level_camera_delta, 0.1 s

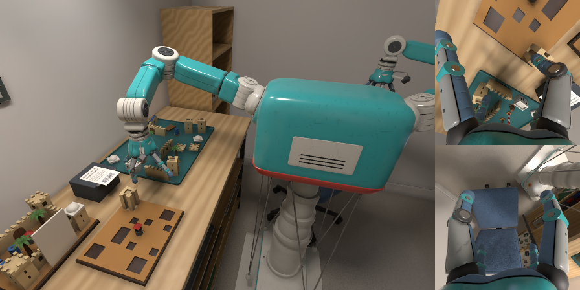R 678 371 956, 0 100 0, -96 0 27, 126, tips 0 -73 123, 72 0 123, 0 72 123, -72 0 123. L -226 488 600, 3 100 0, -44 1 -90, 99, tips 0 56 123, 96 0 109, 0 -56 124, -92 0 112. Base. Camera 632, 1 54 84, 100 -1 0

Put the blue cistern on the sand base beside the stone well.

R500500500500500500500 L504490564500494500501t500500500i500500500m500500500r496500496 B500500500
